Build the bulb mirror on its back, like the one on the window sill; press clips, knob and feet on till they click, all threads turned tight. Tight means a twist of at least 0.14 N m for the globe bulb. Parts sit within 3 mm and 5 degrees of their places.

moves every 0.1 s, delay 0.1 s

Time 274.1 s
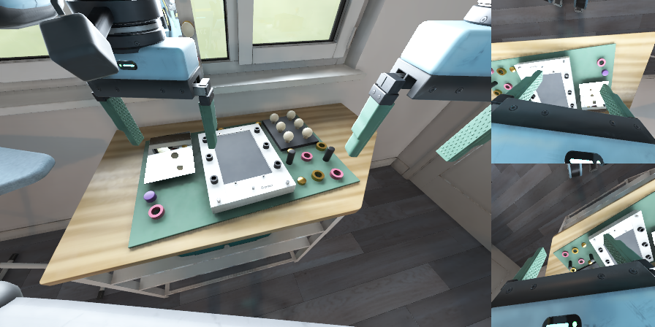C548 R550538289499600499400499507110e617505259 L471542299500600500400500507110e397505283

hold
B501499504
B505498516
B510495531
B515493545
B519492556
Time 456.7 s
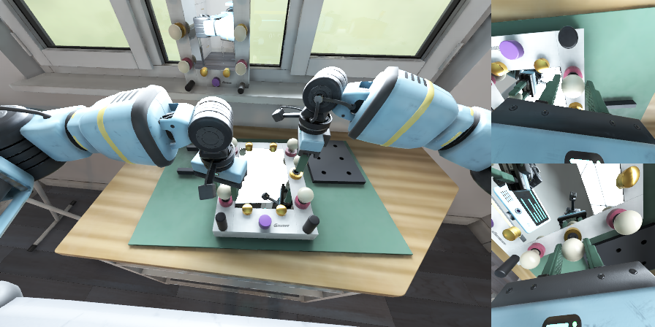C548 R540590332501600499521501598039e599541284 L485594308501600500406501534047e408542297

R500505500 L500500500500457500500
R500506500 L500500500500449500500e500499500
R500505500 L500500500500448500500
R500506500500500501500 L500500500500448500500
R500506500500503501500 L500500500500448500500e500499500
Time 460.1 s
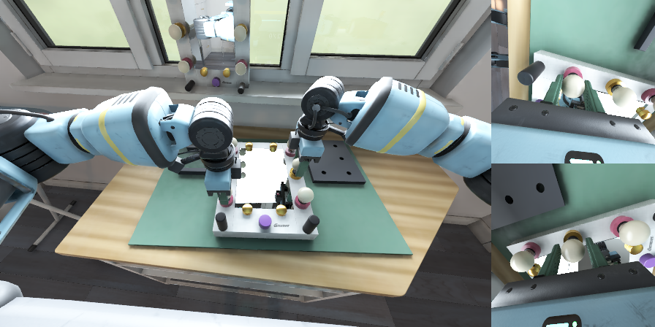C548 R540595331500600499498499400048e599545284 L485595308501600500509500600038e408544297

R500500500500448500500 L500501500500552500500
R500500500499448500500 L500501500500552500500
R500500500500448500500 L500501500500552500500e500498500
R499500500500448500500 L500501500500552500500
R500500500500448500500 L500501500500552500500
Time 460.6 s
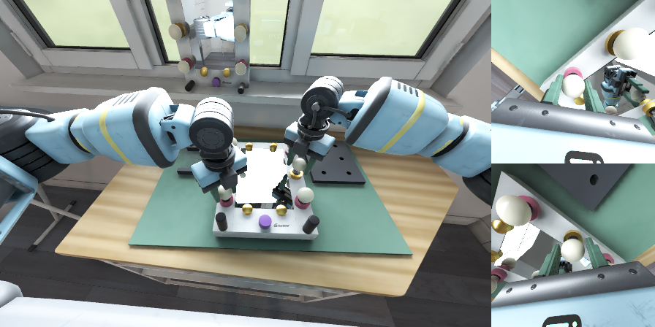C548 R540595331500600499586499449048e599545284 L485595308500600500592500540038e409543297

R500500501500448500500 L500501500500553500500
R500500500500448501500 L500501500500553500500e499499500
R500500500500448500500 L500501500500552499500
R500500500500448500500 L500501500500552499500
R500500500499449500500 L500501500500552500500e500499500
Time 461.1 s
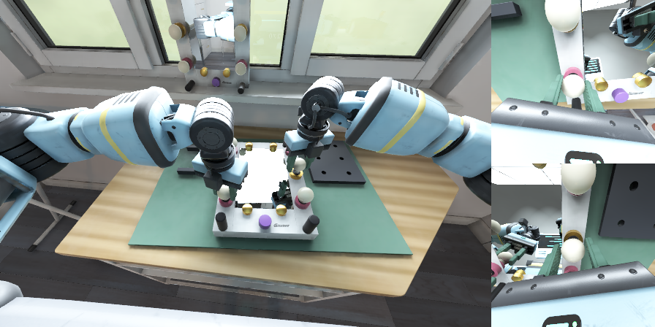C548 R540595332501600499594500534048e599545284 L485595308501600500589499454038e408543297

R500500500499449500500 L500501500500548500509
R500500500500448501500 L500501500500529500500
R500500500500448501500e502496499 L500500500500506500500
R500500500500448500500 L500499500500479500500
R500500500500448500500 L500500500500458500500
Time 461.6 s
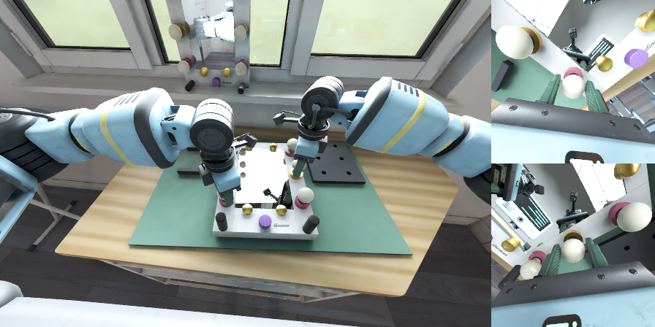C548 R540595332500600499515501599048e599543284 L485595308500600500549500413047e409544297

R500501500500448500500 L500501500500449500500e499499500
R500500500500448500500 L500500500500448500500
R500500500499448500500 L500499500500448500500
R500499500499452500488 L500500500500448500500
R500500500500471500500 L500500500500448500500e500498500
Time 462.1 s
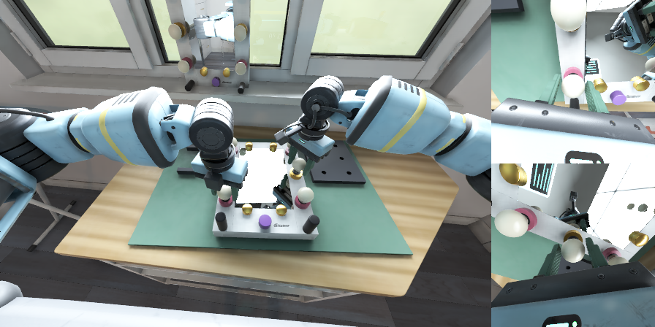C548 R540595332501600499433501575048e599544284 L485595307501600500598499479047e408544297

R500500500500494500500 L500500500500448500500
R500501500500521500500 L500500500500448500500
R500501500500542500500 L500500500500448500500e500500500
R500501500500551500500 L500500500500448500500
R500501500500552500500e500499500 L500500500500448500500
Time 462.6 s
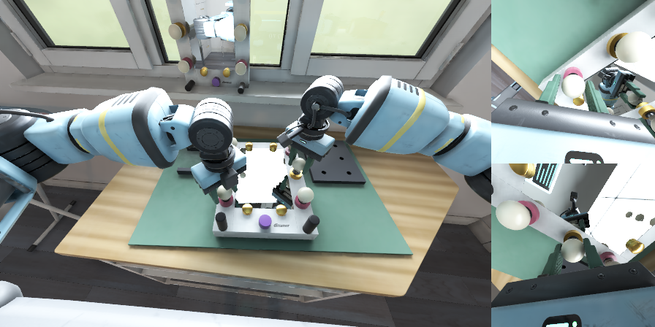C548 R540595331501600499438501579038e599544284 L485595307501600500572499569047e408544297

R500501500501552500500 L500500500499448500500
R500501500501552500500 L500500500499448500500e500499500
R500501500500552500500 L500501500500448500500
R500501500500552500500 L500500500500448501500
R500501500500552499500 L500500500499448500500e500499500
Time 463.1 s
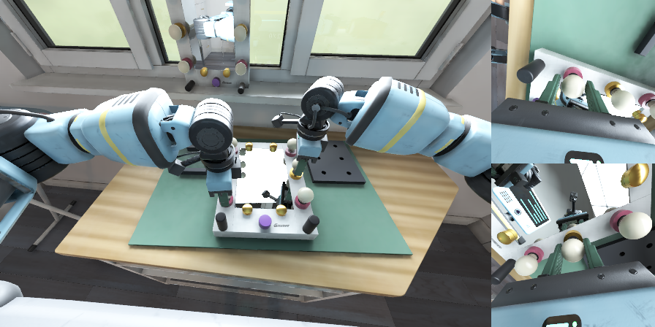C548 R539595332500600499540501592038e599545284 L485595308501600500473500596047e408544297

R500501500500552499500 L500500500500448500500
R500501500500552500500e499498501 L499500501500448500500
R500501500501552500500 L500500500500448500500
R500501500501552499500 L500500500500448500500e500499500
R500501500500552499500 L500500500500448500500
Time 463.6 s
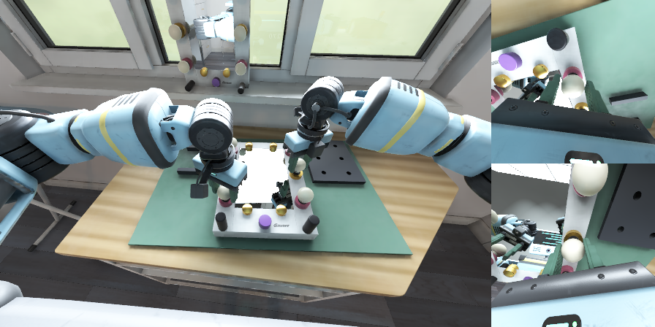C548 R539595332500600499596500528038e599544284 L485595308501600500409501541047e408544297

R500501500500552500500 L500500500500448500500
R500501500500552500500 L500500500500448500500e500500500
R500501500500552499500 L500500500500448500500
R500501500500552499500 L500500500500448500500
R500501500500552500500 L500500500499448500500e499500500
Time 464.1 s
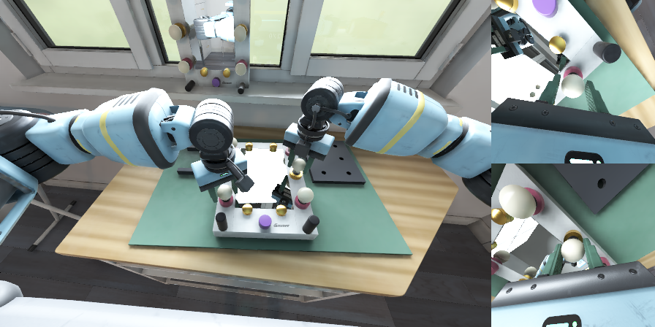C548 R539595332500600499577499436038e599545284 L485595308501600500415501447047e408544297

R500501500500552500500e499498501 L500500500500452500488
R500501500500552500500 L500500500500471500500
R500501500500548500509 L500500500500494500500
R500501500500529500500 L500500500500521500500
R500500500500506500500 L500500500500543500500
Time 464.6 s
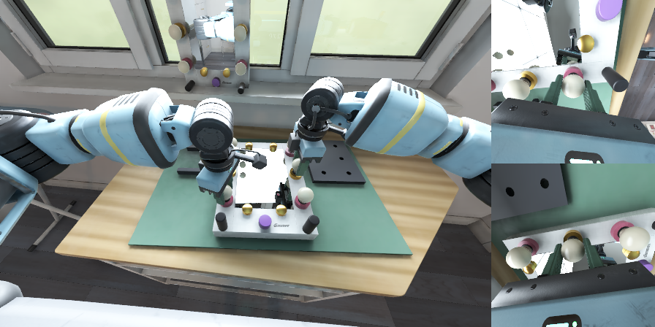C548 R540595331500600499492499400045e599545284 L485595308501600500463500407038e408544297

R500499500500479500500 L500500500500552500500e500499500
R500499500500458500500 L500500500500553500500
R500500500500449500500 L500500500500553500500
R500500500500448500500 L500500500500553500500e499499500
R500500500500448500500 L500500500500553500500
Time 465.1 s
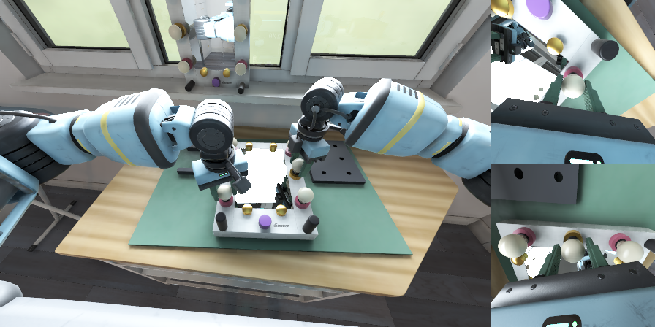C548 R540595331500600499535499406047e599545284 L485595308500600500404500472038e408545297

R500500500500448500500 L500500499500552500500
R500500500500448500500 L500500499500552500500e500499500
R500500500500448500500 L500500500500553500500
R500500500500448500500 L500500500500553500500
R500500500500448500500 L499500500500553500500e500499500
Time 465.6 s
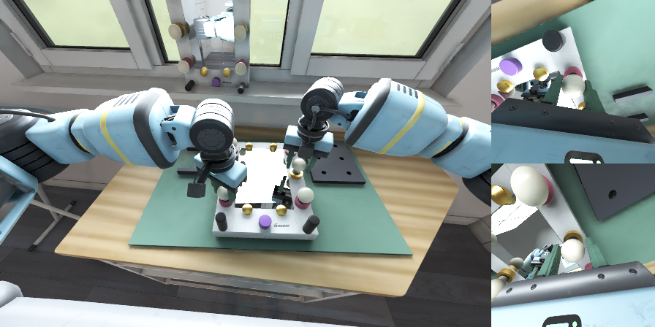C548 R540595331500600499597499477047e599545284 L485595308500600500424500565038e409544297

R500500500500449500500e500496500 L499500500500553500500
R500500500499448500500 L499500500500553500500
R500499500499448500500 L499500500500553500500
R499500500500448501500 L499501500500553500500
R499500500500448501500 L499501500500553500500e500498500
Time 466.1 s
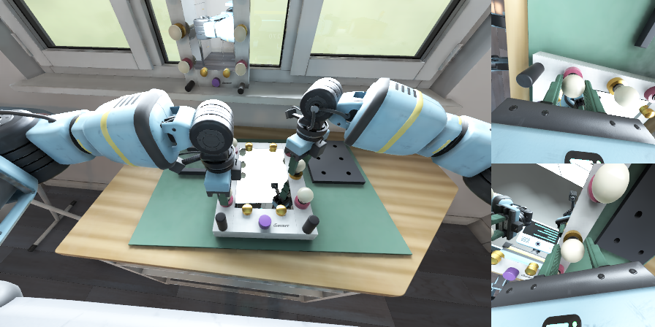C548 R540596332501600499574500567047e598544284 L485596308501600500513500599038e408544297

R500500500500448500500 L499501500500552500500
R500500500500448500500 L499501500500552500500
R500500500500448500500 L499501500500553500500
R500500500500448500500 L499501500500553500500e500498500
R500500500499448500500 L500501500500553500500
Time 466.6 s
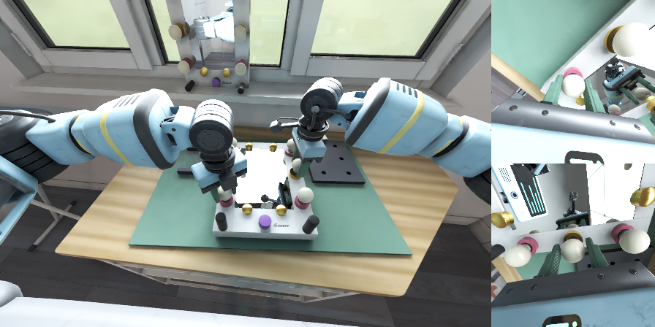C548 R539596332501600499485501599047e599545284 L485596307501600500590499544038e408544297

R500500500499448500500 L500501500500553500500
R500500500500452500488 L500501500500552500500
R500500500500471500500 L500501500500546500500e500498500
R500500500500495500500 L500501500500540500500
R500500500500522500500e502497499 L500501500500532500500
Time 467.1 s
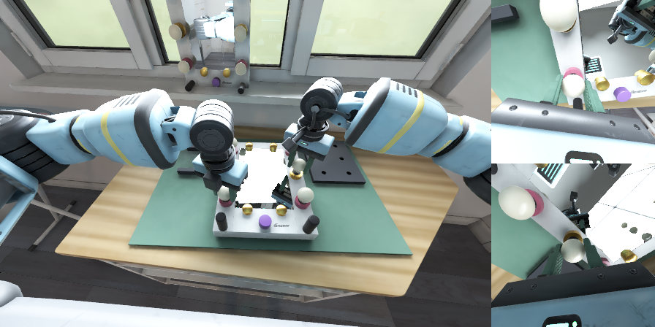C548 R540595332501600499417501555039e599544284 L485596307500600500588500452038e408544297

R500500500500538500500 L500500500500525500500
R500500500500528500500 L500500500500515500500
R500500500500511500500
L500500500500502500500
hold
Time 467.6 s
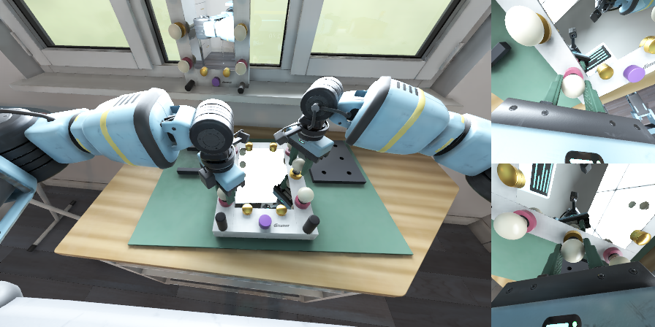C548 R539595331501600499444501583039e599544284 L485595307500600500565500424038e408544297

R500500500500503500500 L500500500500501500512
R500500500500521500500
R500500500500541500500
R500500500500550500500 L500498500
R500500500501552500500 L500496500
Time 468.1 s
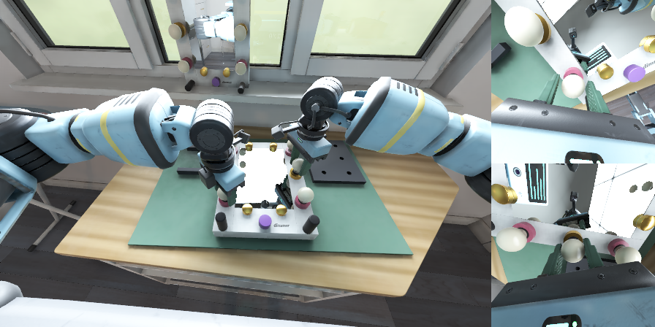C548 R539595331500600499473501596039e599544284 L485595307500600500564500424050e408544297

R500500500501552499500e500498500 L500488500
R500500500500552499500 L500481500500499500500
R500500500500552500500 L499479500500494500500
R500500500501552500500 L498482501500488500500
R500500500501552499500 L496484502500483500500e496487498
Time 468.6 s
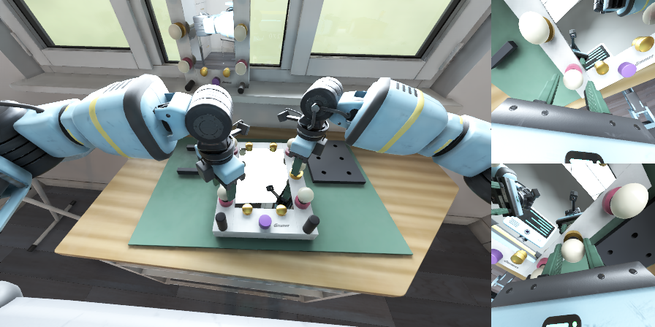C548 R539595331500600498564501576039e599544284 L485588307500600500567500426050e408540297

R500500500500552499500 L495486502500481500500e496488498
R500500500500552499500 L494487502500481500500
R500500500500552499500 L492489502500481500500
R500500500500552499500e500497500 L490490503500481500500
R500500500500552499500 L489491503500481500500
